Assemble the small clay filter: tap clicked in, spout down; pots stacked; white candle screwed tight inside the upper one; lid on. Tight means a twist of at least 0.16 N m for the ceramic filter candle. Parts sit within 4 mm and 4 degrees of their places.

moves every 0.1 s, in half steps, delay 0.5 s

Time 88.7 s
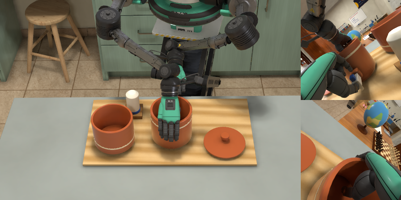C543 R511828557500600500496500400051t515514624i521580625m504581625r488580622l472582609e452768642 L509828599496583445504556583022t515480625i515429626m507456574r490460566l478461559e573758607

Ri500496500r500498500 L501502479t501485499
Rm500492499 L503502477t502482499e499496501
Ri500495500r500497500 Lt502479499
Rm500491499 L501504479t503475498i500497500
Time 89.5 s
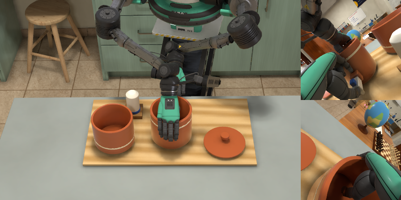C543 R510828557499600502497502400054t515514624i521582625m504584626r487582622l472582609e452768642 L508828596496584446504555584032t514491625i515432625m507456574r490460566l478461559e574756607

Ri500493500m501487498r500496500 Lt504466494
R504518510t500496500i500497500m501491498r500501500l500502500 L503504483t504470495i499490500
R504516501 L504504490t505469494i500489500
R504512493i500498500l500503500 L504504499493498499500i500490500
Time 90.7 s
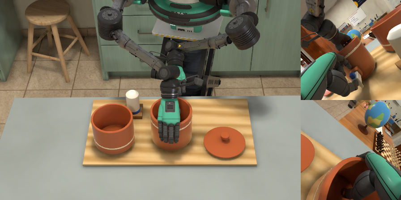C543 R510827554499600501497501400054t515510624i521580626m504578625r487583621l473587609e455767641 L509828599497583445504555583012t518465622i515419625m507456574r490460566l478461559e573757607

R400460553482488499500m500504500 L530480501500482500500t499514502e484450513
R390478557480486497500m500503500 L521486501500488500500e494468508
R390490560479484499500 L510494501500494500500t500503500e497488503
R390506560479484499500 Le497496500
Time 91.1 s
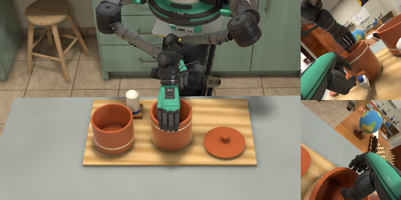C543 R508808555499600499498499400055t515510624i521583626m505578625r487584621l473586609e447758644 L513820600501583444497556583009t517464621i515425625m507456574r490460566l478461559e574752608

R388520558480486497500 L500500500
R394524555482486496500
R404532554484486496500
R422526541487490499500
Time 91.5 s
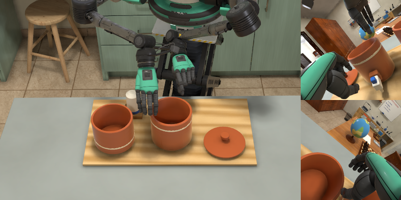C543 R487800565501599484507484402058t515510624i521583626m504583625r487584621l473586609e421758661 L519816600506583445488556582025t515481624i515425625m507456574r490460566l478461559e573744609

R449518526492494500500
R475510511496496499500
R490504504
R497500500500500500500
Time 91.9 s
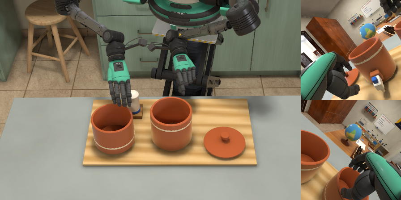C543 R464804577506595470517469407058t515510624i521583626m504583625r487584621l473586609e405764686 L519816600507583445488556582027t515482624i515425625m507456574r490460566l478461559e573744609

hold
hold
R500514503t500505500i500495500m500495500r500495500l500495500
R501530504
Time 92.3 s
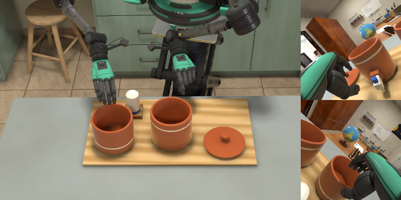C543 R454807582508593464521463409058t515510624i521583626m504583625r487584621l473586609e402765694 L519816600507583445488556582027t515482624i515425625m507456574r490460566l478461559e573744609

R503540503t500505500m500495500r500495500l500495500
R501544501499500499500t500504500i500495500m500495500r500495500l500495500
R500544500t500504500i500494500m500495500r500495500l500495500
R500542500t500504500i500494500m500495500r500495500l500495500
R500536500t500504500i500494500m500495500r500495500l500495500
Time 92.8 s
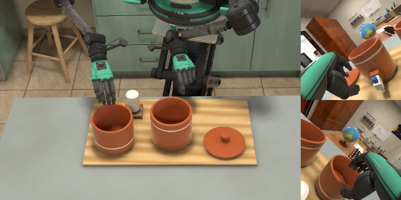C543 R454809582508593464521463409054t515512624i521581626m504581625r487581621l473583609e402766694 L519816600507583445488556582027t515482624i515425625m507456574r490460566l478461559e572744609

R500530500t500504500i500494500m500495500r500495500l500495500
R500518500t500504500i500494500m500495500r500495500l500495500
Rt500504500i500494500m500495500r500495500l500495500
Rt499505500i500494500m500495500r500495500l500501500
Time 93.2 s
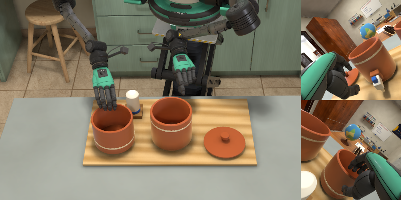C543 R454819582508593464521463410042t515517624i521574626m504575625r487575621l473577609e403770694 L519816600507583445488556582027t515482624i515425625m507456574r490460566l478461559e572744609

Rt499505500i500493500m500495500r500495500l500501500
R499500501t500505500i500493500m500495500r500495500
Rt500505500i500493500m500495500r500495500
Rt500505500i500493499m500495500r500495500
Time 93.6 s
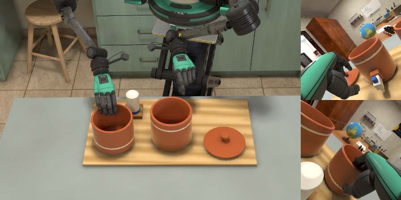C543 R454824582508593463521462410031t516522624i521567626m504569625r487569621l473571609e403772693 L519816600507583445488556582027t515482624i515425625m507456574r490460566l478461559e573744609

Rt500505500i500498499m500495500r500495500
Rt500505500m500495500r500495500
Rt500505500m500495500r500495500
Rt500505500m500495500r500497500
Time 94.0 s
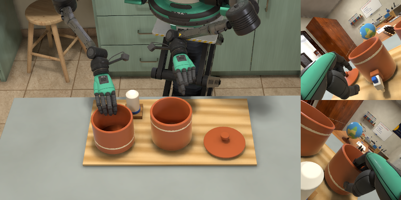C543 R454824582508593464521463410018t515528625i521559626m504562625r487563621l473572609e403772693 L519816600507583445488556582027t515482624i515425625m507456574r490460566l478461559e572744609

Rt500501500m500495500r500500499
Rt501515495i499492497m500497498r501497499l500499500
Rt503529486i499484493m500494495r501495498l500498500
Rt505540478i498478490m500490494r501494498l500497500
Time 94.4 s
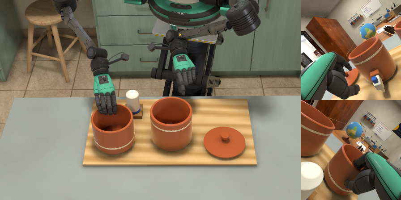C543 R454824582508593464521463410009t515533625i521557625m504556625r487558622l473572609e403772693 L519817600507583445488556582027t515482624i515425625m507456574r490460566l478461559e572744609

Rt505538479m501490494r501494497
Rm501489494r501493497l500497500
Rr500494497
R500496503l499497500
R500484503496502499500
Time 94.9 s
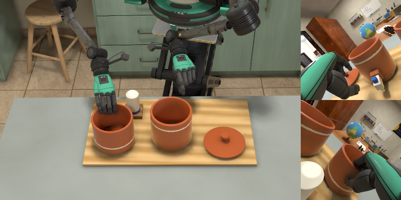C543 R454824582508593464522463410003t516537624i522556625m504554625r488557622l473572609e403772693 L519817600507583445488556582027t515482624i515425625m507456574r490460566l478461559e572744609

R499470501493502499500
R500452503490500499500
R503436503487500499500t503538479m501491495r501495498l500497500
R513418504487500499500
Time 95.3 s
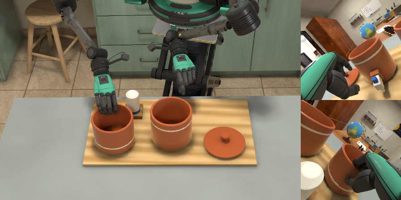C543 R454824582508593464522463410002t516538624i523556625m504553625r488556621l473571609e403772693 L519817600507583445488556582027t515482624i515425625m507456574r490460566l478461559e573744609

R521414504490500499500
R528408503
R535408504e503470486
R540404503e503468483
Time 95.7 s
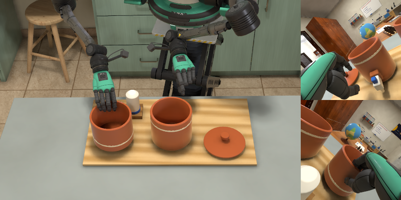C543 R454817582509592461521460411002t518537624i523556625m504552624r487556621l473569609e402770695 L519817600507583445488556582027t515482624i515425625m507456574r490460566l478461559e572744609

R544406504e507474476
R555418504t500537479i496478489l501498500e508474472
R571434506
R585456505
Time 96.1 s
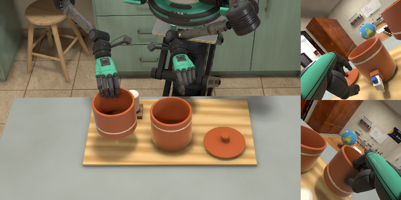C543 R460799582509591459520458411002t518537624i523556625m505552624r488555621l473569609e402765694 L519817600507583445488556582027t515482624i515425625m507456574r490460566l478461559e573744609

R592476507
R595490504
R595498504493500499500
R592506507
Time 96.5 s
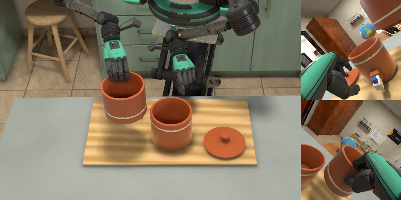C543 R472783583509591459520458412002t518537624i522556625m505552624r488555621l473568609e405759686 L519816600507583445488556582027t515482624i515425625m507456574r490460566l478461559e572744609

R585508508
R564506507
R541502504
R517498503t499537480
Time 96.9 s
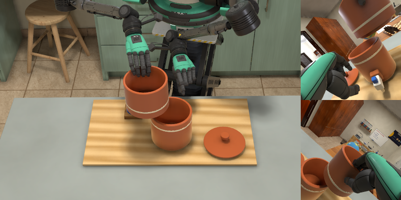C543 R492782583509591459520458412002t518537624i522556625m505552624r488555621l473568609e412758672 L519817600507583445488556582027t515482624i515425625m507456574r490460566l478461559e572744609

hold
R499492504
hold
hold
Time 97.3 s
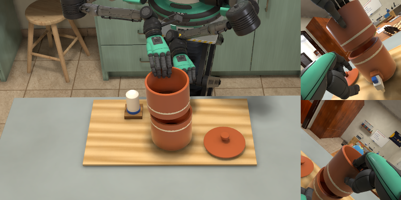C543 R507784584510590458520457412002t518537624i522556625m505552624r488555621l473568609e420759662 L519817600507583445488556582027t515482624i515425625m507456574r490460566l478461559e572744609

R500492503493500501500
R501496501
R503504500494500503500
R506510500
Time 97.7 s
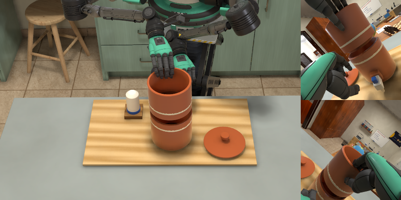C543 R507785584510590458520457412002t517537624i522556625m505552624r488555621l473568609e420759662 L519817600507583445488556582027t515482624i515425625m507456574r490460566l478461559e572744609

R504512501494500503500t498537480m500492496l501498499
R501512501
R500510503
R500508503e499500501
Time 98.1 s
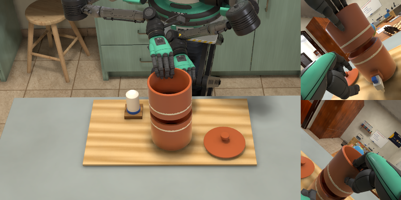C543 R507786584509590458520457412002t517537624i522556625m505552624r488555621l473568609e420760662 L519817600507583445488556582027t515482624i515425625m507456574r490460566l478461559e572744609

R500506503499500501500
R499504501501500501500
hold
R501498501
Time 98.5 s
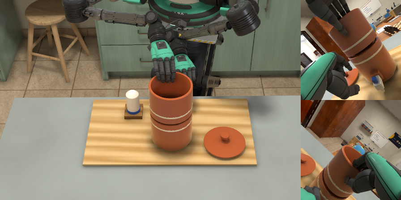C543 R508790583507590457521457412002t517537624i522556625m504552625r488555621l474568609e421761661 L519817600507583445488555582027t515482624i515425625m507456574r490460566l478461559e572744609

Rt498537480l500499500
hold
R500504500500500500500t497520492i498489496m500496498r500498499l500499500 Lt500506500i500494500
R500502500t501500500i500499500m500499500r500499500l500499500 Lt500511500i500489500
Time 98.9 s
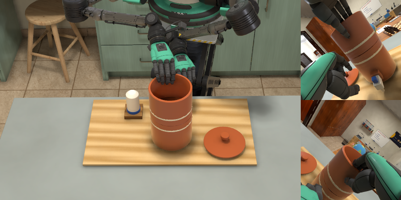C543 R508791584507591459521459411002t517537624i522556625m504552625r488556621l474568609e421760661 L519817600507583445488556582027t515482624i515425625m507456574r490460566l478461559e573744609

Rt500499500i500501500m500501500r500501500l500501500 Lt500516500i500484500
Rt500499500i501501500m500502500r500502500l500502500 Lt500513500i500487500
R500494500t500499499i500502499m500502499r500503500l500503500
R500482500t500498500i500502500m500503500r500503500l500503500
R501462501t499492500i500509500m500510500r500507500l500507500
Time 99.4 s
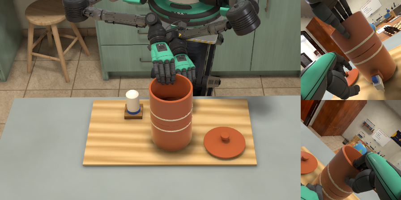C543 R508791584507592461521460411004t517536624i521556625m504553625r488556621l474568609e421760661 L519816600507583445488556582034t515487624i515419625m507456574r490460566l478461559e573744609

R501442501t498486500i500514500m500516500r500509500l499514501
R487434499t498483500i500517500m500518500r500515500l500518500 L496498504501500501500
R465438496503502500500t499487500i499514500m500516500r500513500l500512500 L486496511506500500500
R434458487504506501500i499508500r500512500l501504500 L468494518513500501500e482492504
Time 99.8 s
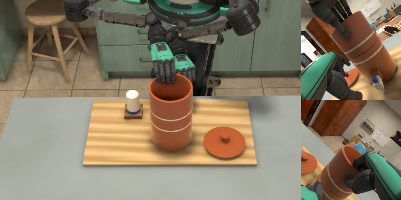C543 R508790584507591460521459411009t517533624i522559625m504555625r488559621l473570609e421760661 L519817600507583445488556582053t515499624i515407625m507456574r490460566l478461559e573745609

R402484482506508500500l499500500 L443490526523500503500e472478509
R384506478507508499500l500498500 L421488523530502504500e469486509
R380520476508508500500l500498500 L402486510535502504500e469504506
R383526476508510500500l500499499 L393486495538502504500e467510504
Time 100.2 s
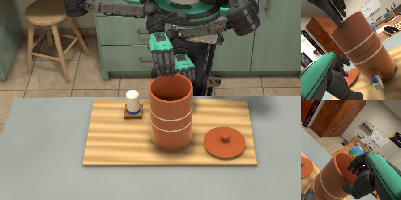C543 R505777583507591460521460411043t515517624i521576625m504575625r488573622l473589609e420754663 L518816601507584446488554583054t515500624i515407625m507456574r490460566l478461559e572745609

R384526475507510501500l500496500 L390484483540502506500e462510507
R384530478507508501500l500496499 L395488480537502506500
R384526478506508500500 L407488480531502506500
R381528478507510499500l498503498 L426492486524502504500
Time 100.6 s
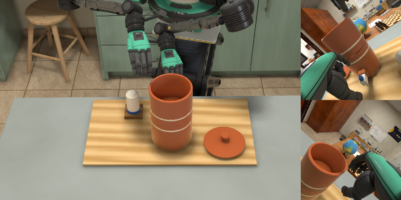C543 R481777579505593465515464408050t515514624i521579625m504579625r488580621l473584610e412755673 L502815606505593465487536592054t515500624i515407625m507456574r490460566l478461559e565743611

R383528476508510500500 L452494489517502503500
R384528478507510501500l499503499 L476498493
R385526476507510501500 L492498497
R388524479506508500500 L500498500500500503500
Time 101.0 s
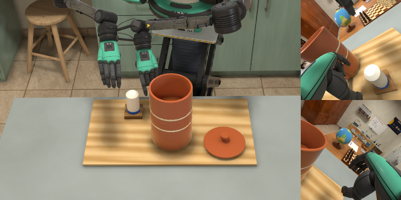C543 R456783573502595469509469405050t515514624i521579625m504579625r488580621l474578611e407758682 L479812604502600491487509599054t515500624i515407625m507456574r490460566l478461559e556746612

R398522480506508500500
R418520483506508500500 L501500499500500500500
R446512489
R472504494501502501500
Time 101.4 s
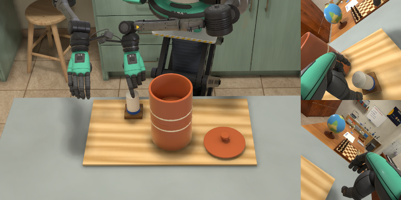C543 R430790568500597475502475403050t515514624i521579625m504579625r488580621l472582609e406760684 L472812602501600499487501599054t515500624i515407625m507456574r490460566l478461559e552748613

R490500499
hold
hold
hold
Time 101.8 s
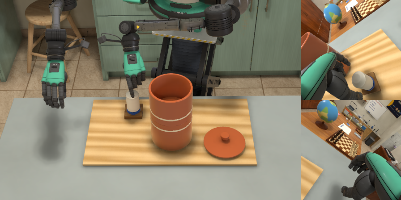C543 R412795565500598479498479402050t515514624i521579625m504579625r488580621l472582609e406762682 L472812602501600499488501599054t515500624i515407625m507456574r490460566l478461559e553749613

L500514500t500497500i500503500
L500528500t500495500i500506500
L501538501
L500538500t500495500i500505500
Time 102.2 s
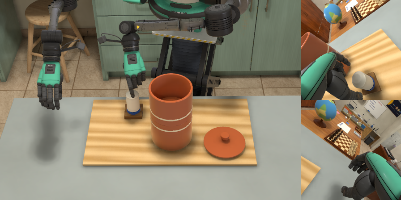C543 R410795565499598480497480402050t515514624i521579625m504579625r488580621l472582609e407762682 L472812602501600499488501599054t515500624i515407625m507456574r490460566l478461559e553749613

L500536500t500495500i500506500e494512500
L500528500e493506501
L501516501t500496500i500505500
Lt500496500i500505500
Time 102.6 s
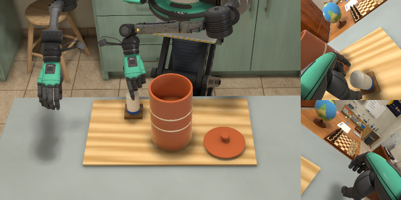C543 R410795565499598480497480402050t515514624i521579625m504579625r488580621l472582609e407762682 L472817602501600499487501599047t515496624i515412625m507456574r490460566l478461559e552751613

Lt500496500i500505500
Lt500496500i500505500
Lt500497500i500505500
Lt500496500i501500500
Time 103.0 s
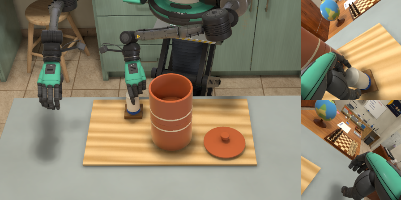C543 R410795565499598480497480402050t515514624i521579625m504579625r488580621l472582609e407762682 L472823602501600499488501599039t515491624i515418625m507456574r490460566l478461559e551753613

Lt500496500i500499500
Lt500496500
Lt500496500i500506500
Lt501488498i501514498m500500497r500500498l501500498
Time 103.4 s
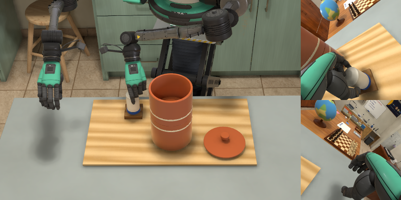C543 R410795565499598480497480402050t515514624i521579625m504579625r488580621l472582609e407762682 L472823602501600499488501599032t515486624i515423625m507456574r490460566l478461559e551753613

Lt501481496i502522495r500500497
Lt502479495i503521495m500500497l501500497
Lt502477495i503522495m500500497r500500497
Lm500500497r500500497l501500498
Lm500500497l500500498
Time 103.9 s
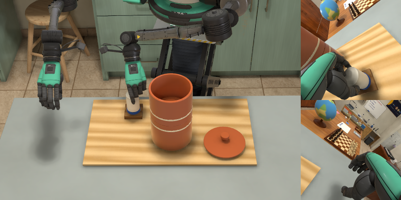C543 R410795565499598480497480402050t515514624i521579625m504579625r488580621l472582609e407762682 L472823602501600499488501599029t515484625i515424625m507456574r490460565l478461559e551753613

Lm500500497r500500497l500500498
L500490500
L500476500m500500497r500499497l500499498
L500462500
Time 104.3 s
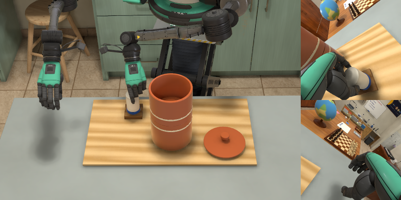C543 R410795565499598480497480402050t515514624i521579625m504579625r488580621l472582609e407762682 L472823602501600499488501599028t515483624i516425625m507456570r490460562l479461556e551753613

L503450500500498500500m500500497l500499498
L511434497501494499500r500499499
L521418490501486499500e521460501
L530404484500482500500m500499499r499499499l500499499e523454503
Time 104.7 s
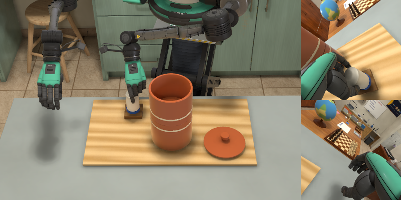C543 R410795565499598480497480402050t515514624i521579625m504579625r488580621l472582609e407762682 L472821602501600499487501599028t515483624i516425625m507456566r490460559l479460553e551753613

Re500494500 L534394483500480500500e524454504
L537392483500478500500e523444511
L535390484500478500500r500498499e518418527
L535392484500478500500e517416534
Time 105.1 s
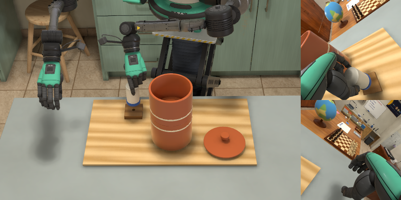C543 R410795565499598480497480402050t515514624i521579625m504579625r488580621l472582609e407762682 L475808601501600500482501598028t515483624i516425625m507456564r490459557l478459552e554747613

L535390484500478500500e517420540
L540396477501478499500e516430541
L545400466500476500500e516444535
L552420448500474500500e517468520
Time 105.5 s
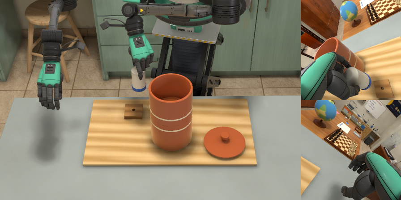C543 R411795565499598480497480402050t515514624i521579625m504579625r488580621l472582609e407761682 L482785597501600499467501594028t515483624i516425625m507455563r490458556l478458551e559733616

L561448428500474500500e517490503
L563476416500476500500e518506490
L561496414499478499500e514514486
L549506428499482499500e508514486
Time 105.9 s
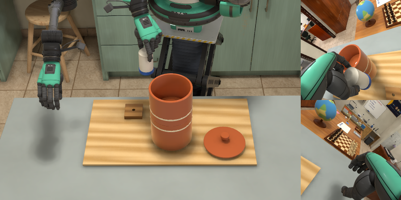C543 R410795565499598480497480402050t515514624i521579625m504579625r488580621l472582609e407761682 L491763592502600500451501587028t515483624i516425625m507455563r490457556l478458551e563718624

L532506450499488499500e503510492
R499498501 L517502475499494499500
L506500492
hold
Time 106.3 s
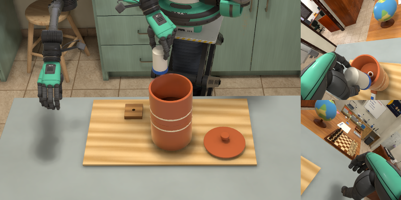C543 R411795565499598480497480402050t515514624i521579625m504579625r488580621l472582609e407761682 L504756575502600500436501576028t515483624i516425625m507455563r490457556l478458551e567718623

hold
hold
L501508501500490500500
L500520500500480500500
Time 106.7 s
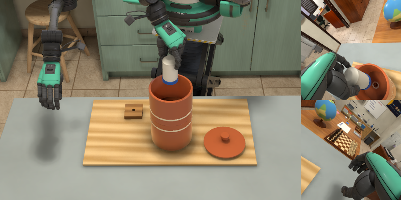C543 R410795565499598480497480402050t515514624i521579625m504579625r488580621l472582609e407761682 L508757567502600500431502573028t515483624i516425625m507455563r490457556l478458551e567720622

L499532499501470499500
L497540500500464497500
L499544499500460497500
L500546500500460500500e462520499
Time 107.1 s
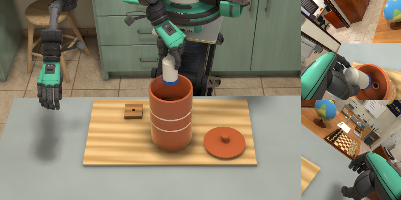C543 R410795565499598480497480402050t515514624i521579625m504579625r488580621l472582609e407761682 L508758567502600500429502571028t515483624i516425625m507455563r490457556l478458551e567720622

L501546501500460500500e465512507
L500546503500460500500e462514507
L499546501500462500500e463518509
L500546500499462501500e462520504
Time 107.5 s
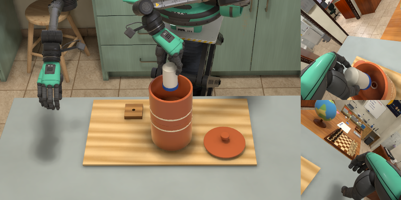C543 R410795564499598480497480402050t515514624i521579625m504579625r488580621l472582609e407761682 L508766567504600500414503550028t515483624i516425625m507455563r490457556l478458551e560726620

L500544500499464501500e465524501
L500540500500468500500e470526504
L501532501500480500500e482520499
L501520501500492500500e500514494
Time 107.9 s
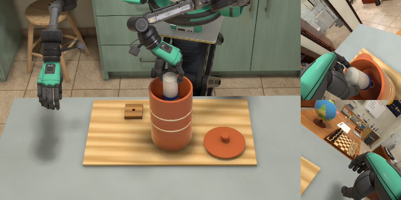C543 R410795565499598480497480402050t515514624i521579625m504579625r488580621l472582609e407761682 L508777567503600501403503522028t515483624i516425625m507455563r490457556l478458551e552729621

L501518501
L500516500
L500514500
L499512501e507510493
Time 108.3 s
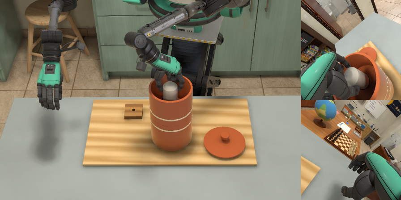C543 R410795564499598480497480402050t515514624i521579625m504579625r488580621l472582609e407761682 L508786567503600501400503500028t515483624i516425625m507455563r490457556l478458551e546734621

L501508501
hold
L500500500t503478496
hold
